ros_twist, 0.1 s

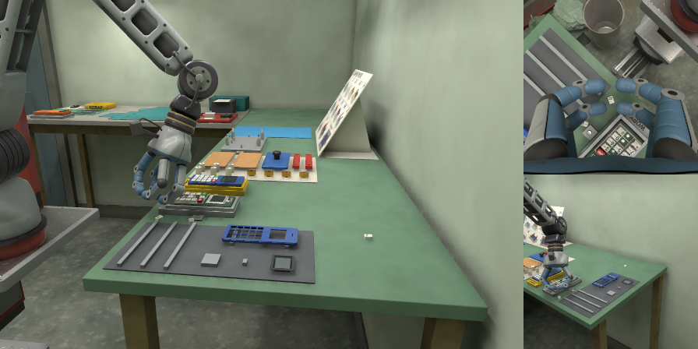R 666 -9 867, -33 -33 -88, -71 71 0, 12, tips 18 -14 130, 18 14 130, -18 14 130, -18 -14 130. Base. Camera 964 -663 1141, -11 95 -31, 99 12 0

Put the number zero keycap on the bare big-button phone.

twist: {linear: {x: 0.011, y: -0.014, z: -0.027}, angular: {x: -0.01, y: -0.03, z: 0.84}}
gripper: {position: 0.012}
thumb: {thumb_x: 0.000, thumb_y: 0.000, thumb_z: 0.000}
index: {index_x: 0.000, index_y: 0.000, index_z: 0.000}
middle: {middle_x: 0.000, middle_y: 0.000, middle_z: 0.000}
ring: {ring_x: 0.000, ring_y: 0.000, ring_z: 0.000}
cmd_vel: {linear: {x: 0.000, y: 0.000}, angular: {z: 0.00}}
